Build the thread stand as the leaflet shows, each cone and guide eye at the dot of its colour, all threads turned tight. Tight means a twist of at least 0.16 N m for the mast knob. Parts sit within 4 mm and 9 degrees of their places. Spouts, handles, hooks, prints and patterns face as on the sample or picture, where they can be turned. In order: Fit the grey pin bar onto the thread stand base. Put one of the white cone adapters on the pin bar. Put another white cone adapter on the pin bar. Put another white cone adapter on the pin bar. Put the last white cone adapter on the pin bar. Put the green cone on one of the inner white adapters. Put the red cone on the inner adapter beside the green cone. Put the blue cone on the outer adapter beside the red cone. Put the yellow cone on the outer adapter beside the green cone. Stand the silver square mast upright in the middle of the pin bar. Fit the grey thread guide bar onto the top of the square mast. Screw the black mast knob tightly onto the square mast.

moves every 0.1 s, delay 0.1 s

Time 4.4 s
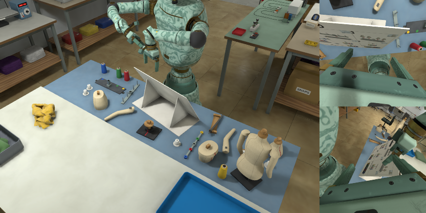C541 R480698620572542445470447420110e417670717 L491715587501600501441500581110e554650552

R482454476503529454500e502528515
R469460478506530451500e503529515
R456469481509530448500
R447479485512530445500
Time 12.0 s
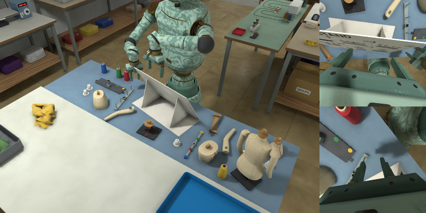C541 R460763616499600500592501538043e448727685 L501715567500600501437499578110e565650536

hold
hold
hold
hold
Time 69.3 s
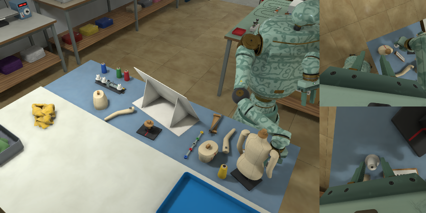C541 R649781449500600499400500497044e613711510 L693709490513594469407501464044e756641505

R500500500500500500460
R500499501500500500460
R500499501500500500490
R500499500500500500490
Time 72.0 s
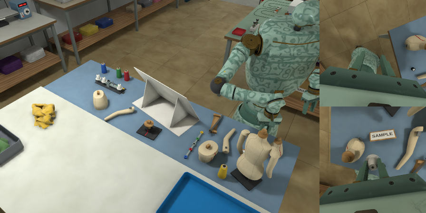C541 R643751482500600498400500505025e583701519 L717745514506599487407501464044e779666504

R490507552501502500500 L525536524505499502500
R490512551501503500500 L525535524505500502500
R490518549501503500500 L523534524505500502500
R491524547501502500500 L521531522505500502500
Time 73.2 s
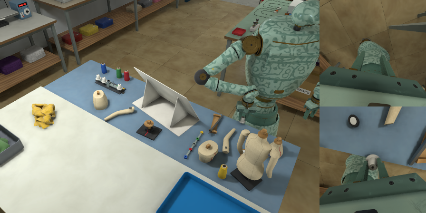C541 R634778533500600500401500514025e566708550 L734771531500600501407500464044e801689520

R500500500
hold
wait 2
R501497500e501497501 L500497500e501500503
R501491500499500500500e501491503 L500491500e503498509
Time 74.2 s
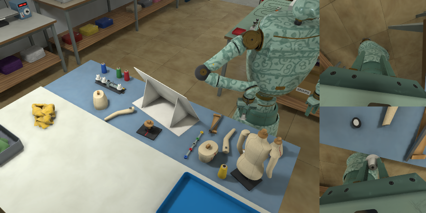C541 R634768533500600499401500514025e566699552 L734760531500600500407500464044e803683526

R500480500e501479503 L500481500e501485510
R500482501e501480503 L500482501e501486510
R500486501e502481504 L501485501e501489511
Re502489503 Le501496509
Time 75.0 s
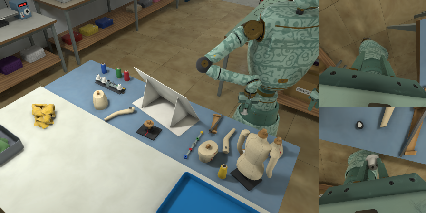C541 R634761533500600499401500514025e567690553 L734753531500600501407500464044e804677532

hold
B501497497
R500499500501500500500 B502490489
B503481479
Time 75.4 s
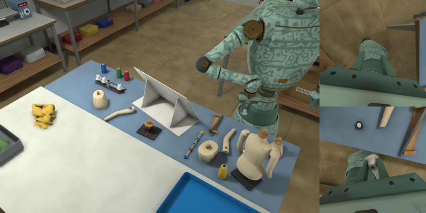C541 R633760533499600499401499514025e566690553 L733752530500600500407500464044e803677531

B505472470
B506465463
B507459456
B508452449
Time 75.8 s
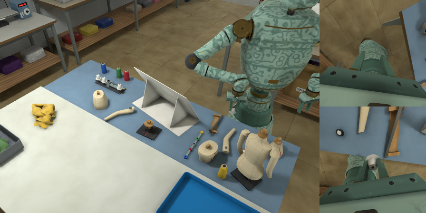C541 R613760536499600500403499524025e552690562 L713752524500600501404500474044e786677520

B509447443
L498499500500500499500 B509442438
B509438434
B509435431
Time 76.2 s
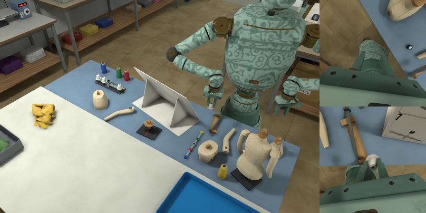C541 R579760547499600500409499541025e525690582 L675752517501600501400501491044e748677500

B509434430
B509434430
L501500501 B509435430
B509437432
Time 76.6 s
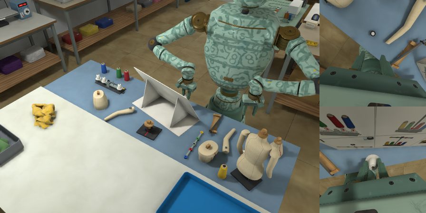C541 R538760572500600500421500562025e490690623 L624752520501600500401501516044e684677485

B509439435
B509443439
B508448444
B507453450
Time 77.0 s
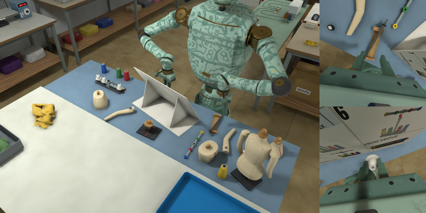C541 R513760595500600500433500574025e477690649 L589753529501600500405501532044e647677484

B507460457
B506467464
B505474472
B503482481
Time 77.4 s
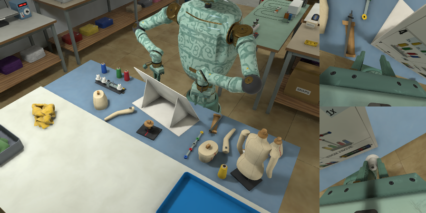C541 R496760616500600500443500582025e466690679 L563753540501600500410501544044e610677489

B502491490
hold
hold
hold
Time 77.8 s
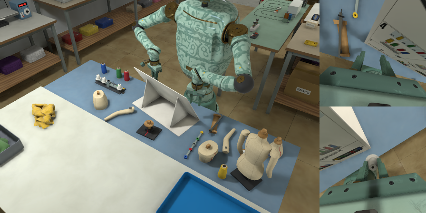C541 R495760618500600500445500583025e466690682 L559753542501600500411501546044e605677490

L500499501
hold
hold
hold
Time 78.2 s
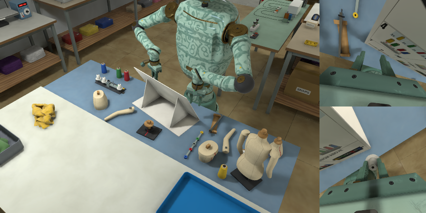C541 R495760618500600500445500583025e466690682 L560752542501600500411501546044e605677490

R490499501500501500500
R479498501
R468497501500502500500
R459496501500503500500
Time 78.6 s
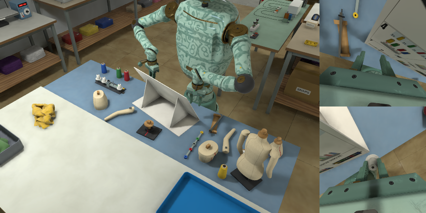C541 R486760619499600500446499584025e464686684 L560752542501600500411501546044e605677490

R454495502500503500500
R452495502500503501500
R451496502500503501500
R451496502500503500500
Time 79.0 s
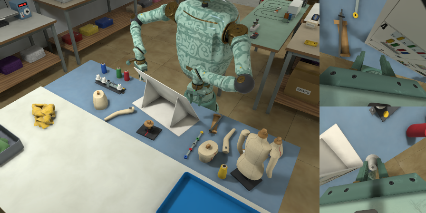C541 R465758620499600501450499587025e463679687 L560752542501600500411501546044e606677490

R451496501499503500500
R452495501499503501500
R452495502500503501500
R452496502500503501500
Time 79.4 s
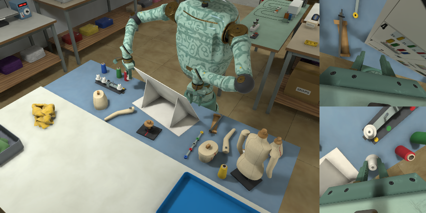C541 R446756620499600500454500589025e462677686 L560752542501600500411501546044e606677490

R452496502500503500500
R453496501500503500500
R460501501500503501500
R469507501500503501500
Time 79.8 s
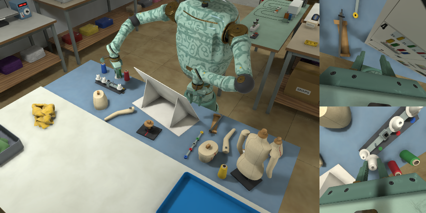C541 R424755621500600500459500591025e459678680 L560752541501600500411501546044e605677490

R481512501
R493513501500501501500
R499509500
hold
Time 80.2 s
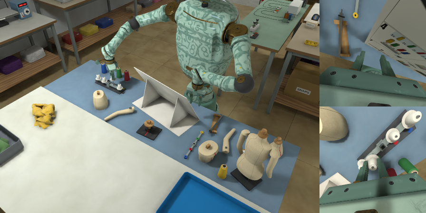C541 R418760622499600500461500592025e459681676 L560752542501600500411501546044e605677490

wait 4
R500500501
hold
hold
hold
R500506500501500500500
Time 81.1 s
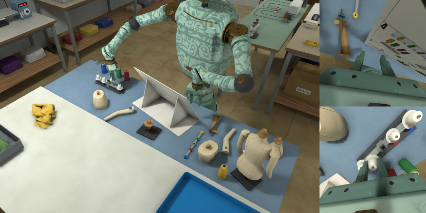C541 R418760622499600500461500592025e459681676 L560752542501600500411501546044e605677490

R500513500
R500518500
R500519500500500500500
R501517500
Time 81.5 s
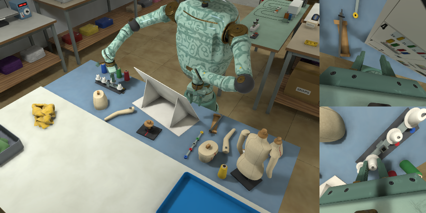C541 R418766622499600501461499592025e460685673 L560752541501600500411501546044e605677490

R501514500
R501511500
R501508500
R501504500
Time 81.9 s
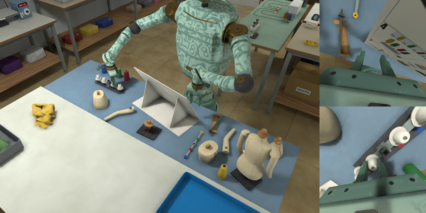C541 R418772622499600501461499592025e460687671 L560752542501600500411501546044e605677490

R501502500
hold
hold
R501502500500500499519
hold
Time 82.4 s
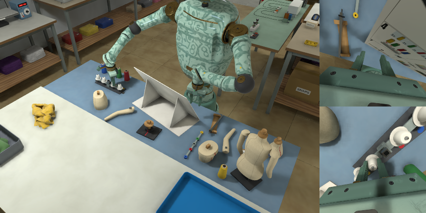C541 R418773622499600501461499592025e460687671 L560752542501600500411501546044e605677490

hold
hold
hold
hold
hold
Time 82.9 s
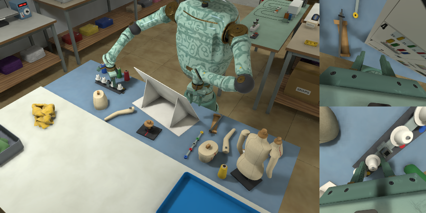C541 R418773622500600501461499592044e461688671 L560752542501600500411501546044e605677490

R500489500
R500478501
R499467501
R500461504500500500509
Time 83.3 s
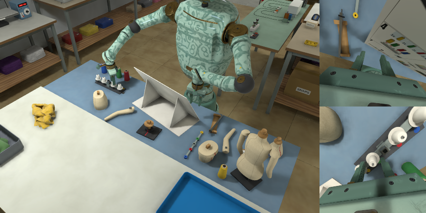C541 R418767622500600501461499592044e460685673 L560752541501600500411501546044e605677490

R502467518
R505477533
R507486543
R507491546
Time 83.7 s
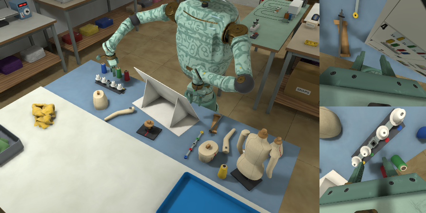C541 R419754632499600501461499592053e460677683 L560752542501600500411501546044e605677490

R507493547
R507494547
R507499541499500500500
R505505531
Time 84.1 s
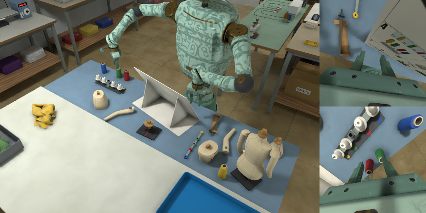C541 R423752652499600500460499592053e465666698 L560752542501600500411501546044e606677490

R502510518
R501512508
R501509502
hold
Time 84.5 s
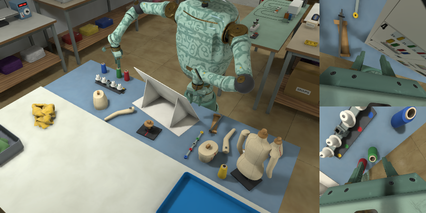C541 R424756659499600500460500592053e468663702 L560752541501600500411501546044e606677490

R500499500
hold
hold
hold
R500509500
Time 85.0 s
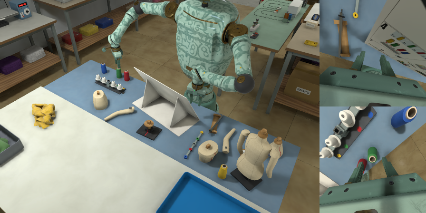C541 R424756659499600500460500592053e468663702 L560752542501600500411501546044e605677490

R500519500
R501525500
R501525500
R501521500
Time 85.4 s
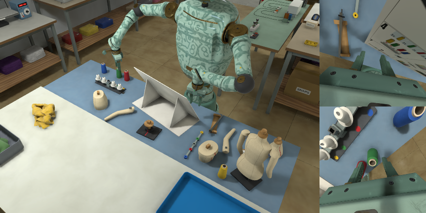C541 R424763659499600500460500592053e467667699 L560752542501600500411501546044e605677490

R500514500
R500507501
hold
hold
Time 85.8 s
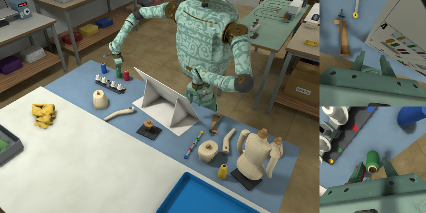C541 R424770659499600500460500592053e467672697 L560752542501600500411501546044e605677490

R500499500501500500460
R500499500501500500460
R500500500500500500460
R500500500500500500490
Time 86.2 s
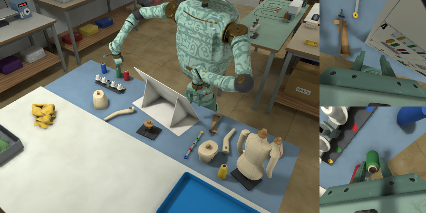C541 R424770659499600501460499592036e466672697 L560752541501600500411501546044e605677490

R500500500500500500490
R501500500500500500490
hold
hold
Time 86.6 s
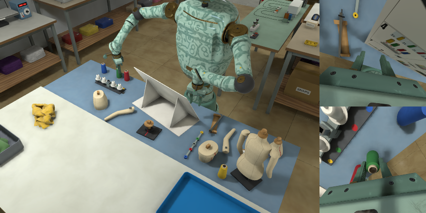C541 R424770659499600501460499592035e466672697 L560752542501600500411501546044e605677490

R500500500
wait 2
R500490500
R500480499
R499472495
R498468487
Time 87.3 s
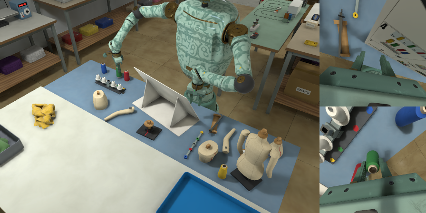C541 R424764658499600501460499592035e467668699 L560752542501600500411501546044e605677490

R496471474
R495477463e491504486
R494481458
R494481457
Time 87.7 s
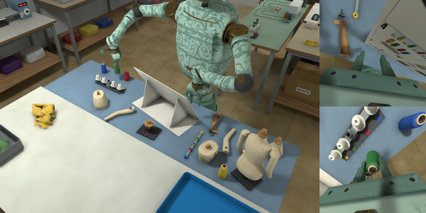C541 R422754648499600501460499592035e465668696 L560752542501600500411501546044e605677490

R494481458
R494482459
R496489465
R497498473
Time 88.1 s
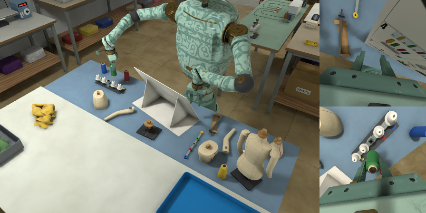C541 R419746630500600501461499592035e460672686 L560752542501600500411501546044e605677490

R498507485
R499511494499500501500
R500508499
hold
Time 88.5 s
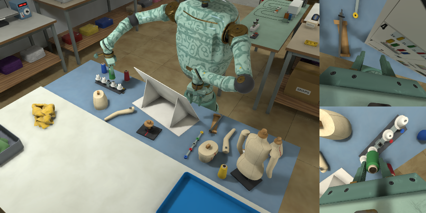C541 R418748622499600500461499592035e458676679 L560752541501600500411501546044e605677490

hold
R502502501
R502504501
R502508501
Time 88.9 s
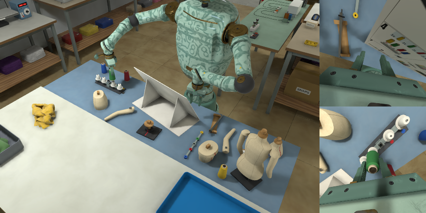C541 R418750622499600500461499592035e458676679 L560752542501600500411501546044e605677490

R501513500
R500517499
R500518499
R500515500501500500500
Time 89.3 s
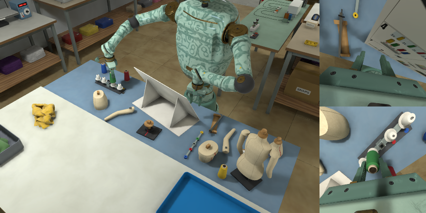C541 R418756622499600500461499592035e459679678 L560752541501600500411501546044e605677490

R500511500
R500509500500500500500
R500508500
hold
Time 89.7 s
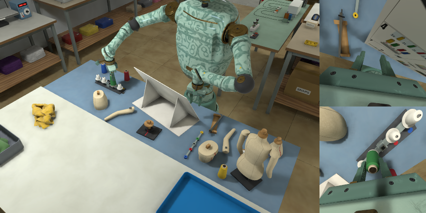C541 R418762622499600501461499592035e459682675 L560752542501600500411501546044e605677490

hold
hold
hold
R501502501500500500518
hold
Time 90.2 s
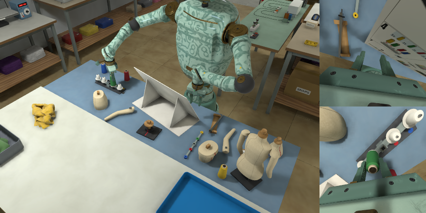C541 R418762622499600501460499592035e459682675 L560752541501600500411501546044e605677490

hold
R500499500
hold
hold
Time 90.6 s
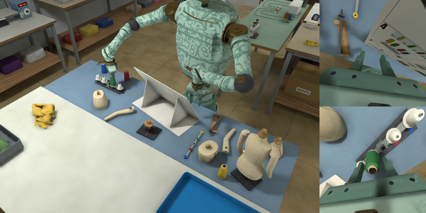C541 R418762622499600501460499592053e459682675 L560752542501600500411501546044e605677490

hold
R500490500
R500479500
R500467501
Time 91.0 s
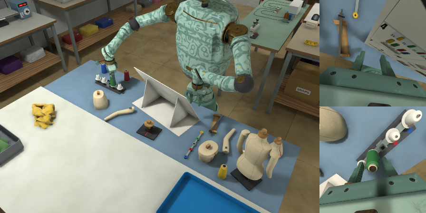C541 R418758622499600501460499592053e459680677 L560752541501600500411501546044e605677490

R501461503
R508469512
R517483522
R524497531
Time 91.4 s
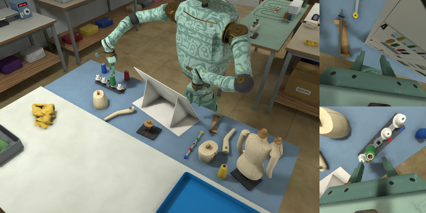C541 R421746625499600501461499592053e459675682 L560752541501600500411501546044e605677490

R528506536
R530510538499500499500
R529510537
R524513531
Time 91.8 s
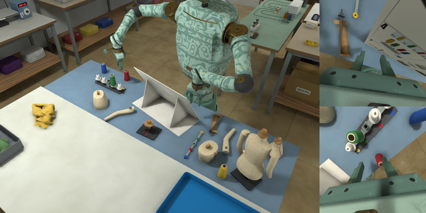C541 R433748640499600500461499592053e464666697 L560752542501600500411501546044e605677490

R519516524
R511517514
R505515506
R502509502
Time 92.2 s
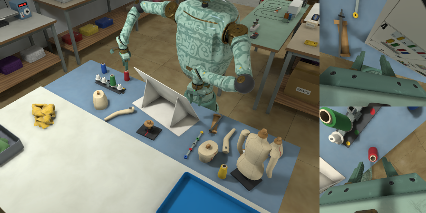C541 R440756649499600500460500592053e468662703 L560752542501600500411501546044e606677490

hold
hold
R500509500
R500519500
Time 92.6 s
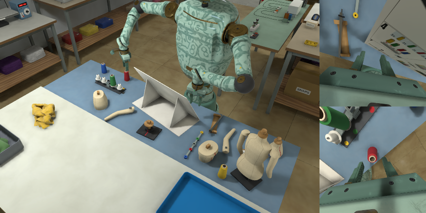C541 R440757649499600500460500592053e468662702 L560752542501600500411501546044e605677490

R500524500
R500525500
R500521500
R501514500
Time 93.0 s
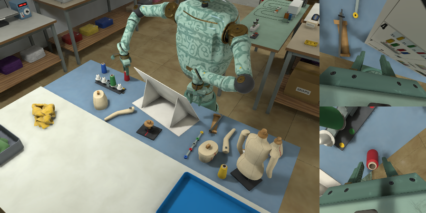C541 R440767649500600500460500592053e467668700 L560752542501600500411501546044e605677490

R501507500
hold
R500499500
R500499500500500501460
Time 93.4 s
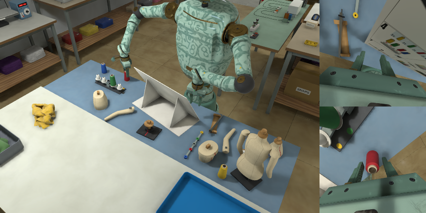C541 R440770649500600500460500592053e467671698 L560752542501600500411501546044e605677490

R500499500500500500460
R500499500500501500460
R500499500500501500490
R500499500500500500490
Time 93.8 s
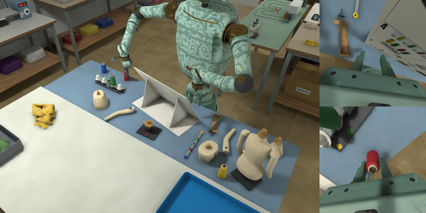C541 R440770649499600500461500592036e467671699 L560752542501600500411501546044e605677490

R500500500500500500490
hold
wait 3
R500489501
R499478500
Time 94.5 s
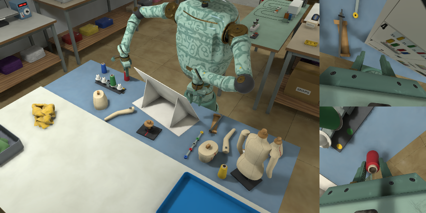C541 R440770649499600500461500592036e467670699 L560752542501600500411501546044e605677490

R492470497
R483468494
R470472489
R460479486e490506484
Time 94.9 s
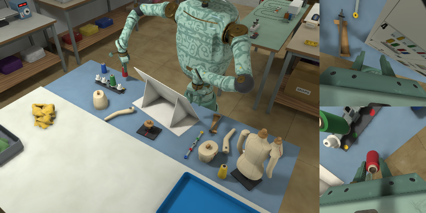C541 R436758648499600500461500592036e467666700 L560752542501600500411501546044e605677490

R456482484
R456482484500499501500
R457482484
R457483484
